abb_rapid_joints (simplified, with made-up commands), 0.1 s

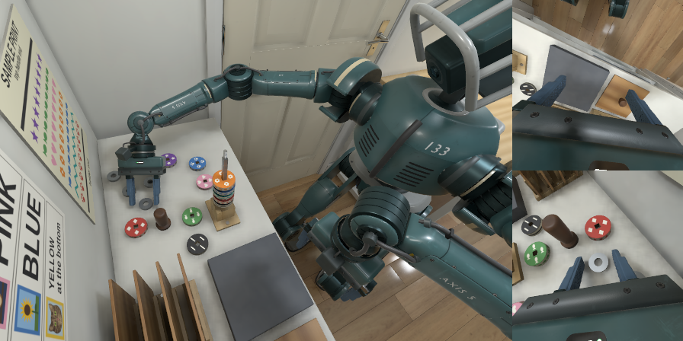R joints 80 47 -91 46 -45 61 -75, 644 -338 20, 36 61 -70, 85 -52 -2, 52. L joints 105 29 -88 99 104 -97 71, 435 84 167, 0 0 -100, 0 100 0, 110. Torso joints 268. Base. Camera 680 88 637, -46 -44 -77, -79 60 13
T_ROB_R: MoveAbsJ [79.9,46.6,-91.1,45.8,-44.6,61.4,-74.9], v10, fine, tool0;
T_ROB_R: g_MoveTo 51.8;
T_ROB_L: MoveAbsJ [104.9,28.6,-88.2,99.0,104.4,-96.6,71.5], v10, fine, tool0;
T_ROB_L: g_MoveTo 110.0;
Set_torso [268.0];
Set_base [0.0,0.0,0.0];

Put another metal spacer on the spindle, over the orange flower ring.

T_ROB_R: MoveAbsJ [79.8,46.6,-91.0,45.8,-44.6,61.2,-74.9], v20, fine, tool0;
T_ROB_R: g_MoveTo 25.8;
